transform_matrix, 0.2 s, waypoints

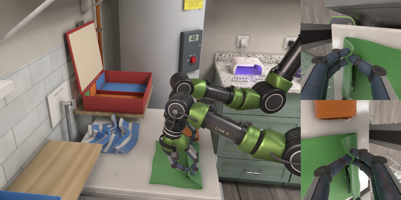R 521 -96 55, -47 0 -88, -88 1 47, 0, tips 0 -5 145, 12 7 147, -12 7 147. L 523 77 54, -47 1 -88, 88 -1 -47, 0, tips 0 2 144, 12 -10 147, -12 -10 146. Base. Camera 575 778 628, 10 -90 -42, -99 -12 1
right matrix: -0.012 -0.881 -0.474 0.521 -1.000 0.012 0.003 -0.096 0.003 0.474 -0.881 0.055; gripper: 0.000; thumb: 0.000 -0.005 0.145; index: 0.012 0.007 0.147; middle: -0.012 0.007 0.147
left matrix: 0.016 0.881 -0.473 0.523 1.000 -0.014 0.007 0.077 -0.001 -0.474 -0.881 0.054; gripper: 0.000; thumb: 0.000 0.002 0.144; index: 0.012 -0.010 0.147; middle: -0.012 -0.010 0.146
base: 0.000 0.000 0.000

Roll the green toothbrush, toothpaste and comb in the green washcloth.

right matrix: -0.020 -0.844 -0.535 0.527 -1.000 0.019 0.008 -0.096 0.004 0.535 -0.845 0.049; thumb: 0.000 0.010 0.137; index: 0.012 -0.007 0.141; middle: -0.012 -0.007 0.141
left matrix: 0.016 0.845 -0.535 0.530 1.000 -0.014 0.008 0.077 -0.001 -0.535 -0.845 0.048; thumb: 0.000 -0.011 0.137; index: 0.012 0.002 0.141; middle: -0.012 0.001 0.141
